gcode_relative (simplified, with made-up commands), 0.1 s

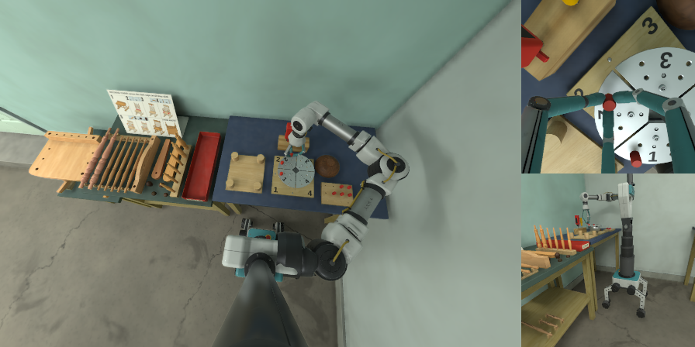R 536 -123 976, -1 0 -100, -97 -26 1, 12, tips 0 -11 199, 11 7 199, -11 7 199. Base. Camera 66 -1 1852, 36 4 -93, 11 -99 0

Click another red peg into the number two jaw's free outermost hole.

G91 G1 X0.1 Y-0.3 Z-1.2 A0.0 B0.6 C0.0 S13.2
